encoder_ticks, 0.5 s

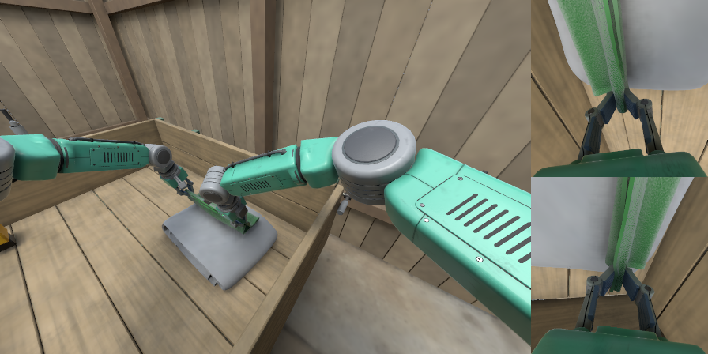R joints 98 -16 59 64 -86 -71 23, 545 88 731, 27 -18 -95, 79 -51 33, 7. L joints 99 32 51 63 -61 -45 -103, 700 326 730, 27 -18 -95, -79 52 -33, 7. Torso joints 193. Base. Camera 133 4 1213, 82 0 -58, 1 -100 0
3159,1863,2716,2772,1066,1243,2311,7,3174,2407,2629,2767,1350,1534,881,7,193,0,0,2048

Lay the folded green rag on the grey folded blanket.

3108,1859,2738,2771,1071,1262,2318,7,3169,2417,2589,2796,1338,1515,899,7,193,0,0,2048
